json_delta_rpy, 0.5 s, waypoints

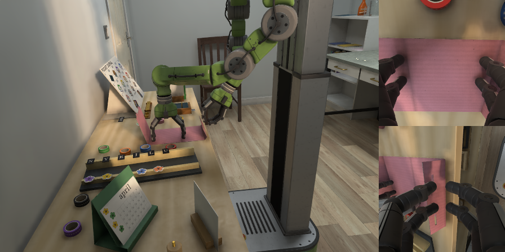R 258 -26 50, 56 0 -83, -83 0 -56, 12, tips 19 -15 147, 18 13 146, -18 13 146, -18 -13 146. L 433 26 15, 0 0 -100, 100 0 0, 108, tips 18 62 147, 18 -62 146, -18 -64 146, -18 62 147. Base. Camera 386 1067 503, -4 -92 -40, -100 7 -7

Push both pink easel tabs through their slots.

{"right": {"position": {"x": 11.4, "y": -0.1, "z": -15.2}, "rotation": {"roll": 0.2, "pitch": -1.2, "yaw": 0.0}, "grip": 0.10, "thumb": {"thumb_x": 0.0, "thumb_y": -0.4, "thumb_z": -0.3}, "index": {"index_x": 0.0, "index_y": 1.0, "index_z": 0.3}, "middle": {"middle_x": 0.0, "middle_y": 0.4, "middle_z": 0.0}, "ring": {"ring_x": 0.0, "ring_y": -1.0, "ring_z": 0.3}}, "left": {"position": {"x": -2.6, "y": 1.3, "z": -9.0}, "rotation": {"roll": 0.0, "pitch": 0.0, "yaw": 0.3}, "grip": 0.74, "thumb": {"thumb_x": 0.0, "thumb_y": -0.1, "thumb_z": 0.1}, "index": {"index_x": 0.0, "index_y": 6.1, "index_z": 1.5}, "middle": {"middle_x": 0.0, "middle_y": 2.0, "middle_z": 0.4}, "ring": {"ring_x": 0.0, "ring_y": -1.2, "ring_z": 0.2}}, "base": {"forward": 0.1, "left": 0.0, "turn_left": 0.0}}
